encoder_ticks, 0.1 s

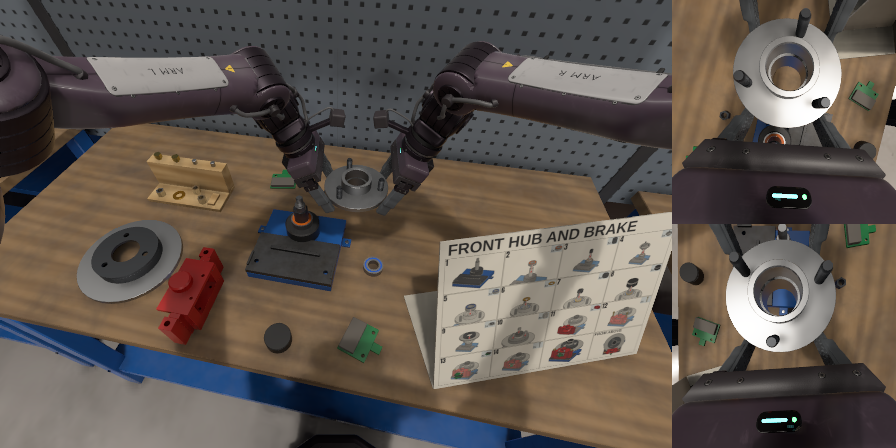R joints 105 28 -117 74 -54 33 -122, 606 -99 183, 1 40 -92, 100 -6 -2, 86. L joints 108 14 -125 68 -41 40 -114, 612 13 184, -2 -42 -91, -100 4 1, 86. Torso joints 797. Base. Head 0 50. Camera 137 -2 653, 63 0 -77, 0 -100 0
3242,2365,722,2885,1428,2420,656,86,3273,2210,621,2822,1580,2508,753,86,797,0,0,2048,2048,2621

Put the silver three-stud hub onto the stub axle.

3246,2317,744,2864,1429,2426,682,84,3292,2250,622,2844,1585,2526,735,84,798,0,0,2048,2048,2621
